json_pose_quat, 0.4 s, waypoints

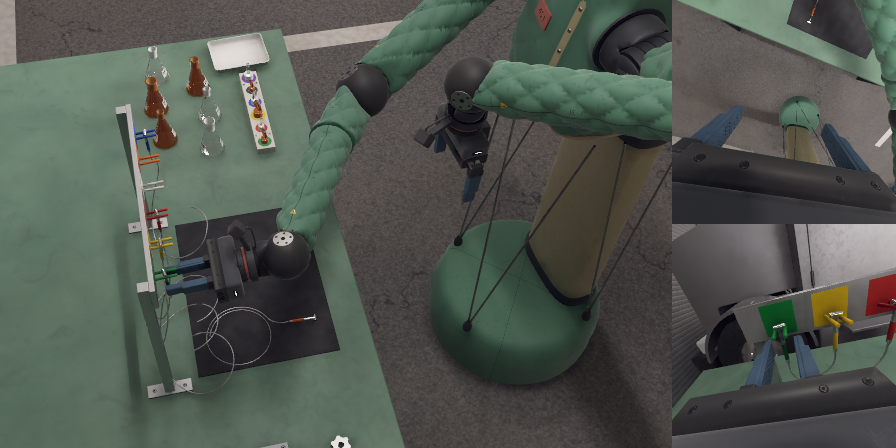R 1066 308 322, 99 -11 -7, -11 -99 0, 28. L 548 336 462, 0 0 -100, 0 -100 0, 110. Camera 1118 1197 1631, -23 -56 -80, -94 34 3
{"right": {"position": [1.066, 0.308, 0.322], "rotation": [0.037, 0.731, -0.042, 0.680], "gripper": 0.028}, "left": {"position": [0.548, 0.336, 0.462], "rotation": [0.001, 1.000, 0.000, -0.001], "gripper": 0.110}}

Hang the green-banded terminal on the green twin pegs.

{"right": {"position": [1.035, 0.312, 0.325], "rotation": [0.038, 0.732, -0.042, 0.679], "gripper": 0.068}}
